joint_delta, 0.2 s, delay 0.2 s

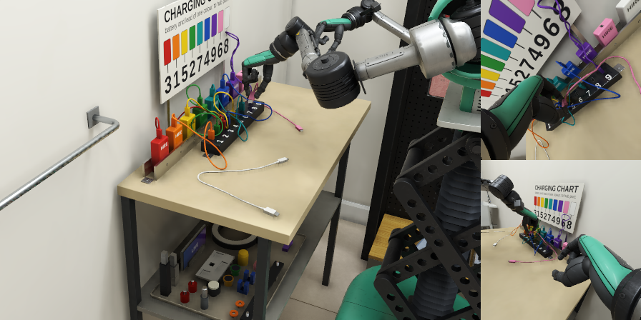R joints 8 29 21 94 90 -81 -34, 464 -297 159, 5 65 -76, 81 42 41, 14, tips 15 26 124, 16 67 126, 6 44 74, -10 40 66, -21 39 60. L joints 65 18 -76 87 23 -82 59, 567 21 115, 6 20 -98, -100 6 -5, 4, tips 15 -34 124, 16 -60 125, 6 -45 62, -10 -43 56, -22 -42 51. Torso joints 309. Base. Camera 28 1398 744, 33 -80 -50, -92 -40 4

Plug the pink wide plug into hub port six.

R508458474466498531599499t500500500i500500500m500500500l500500500 L460555580509552640527496t502488496i502511497m500500500r500500500l501500500 B500500500
